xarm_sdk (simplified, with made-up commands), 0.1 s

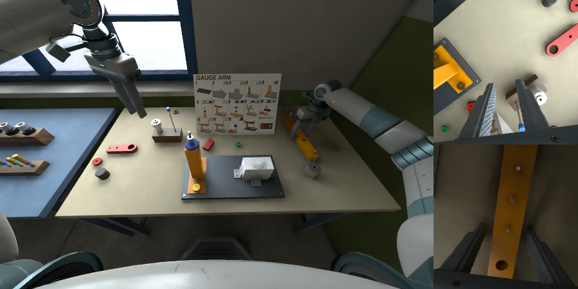R 660 -435 10, 0 0 -100, 13 -99 0, 66. L 519 261 274, 0 0 -100, 45 89 0, 34. Base. Head 0 50. Camera 133 0 568, 64 0 -77, 0 -100 0
right.set_servo_cartesian([659.8, -434.7, 9.5, 179.9, 0.0, 7.5])
right.set_gripper_position(436)
left.set_servo_cartesian([518.7, 260.8, 274.0, 179.9, 0.0, 153.2])
left.set_gripper_position(226)
base.move(0.0, 0.0, 0.0)
head.move(0.0, 49.9)

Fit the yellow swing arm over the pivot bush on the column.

right.set_servo_cartesian([659.8, -434.7, 9.4, 179.9, 0.0, 7.5])
right.set_gripper_position(170)
left.set_servo_cartesian([518.9, 260.7, 273.8, 179.9, 0.0, 153.2])
base.move(-0.1, 0.1, 0.0)
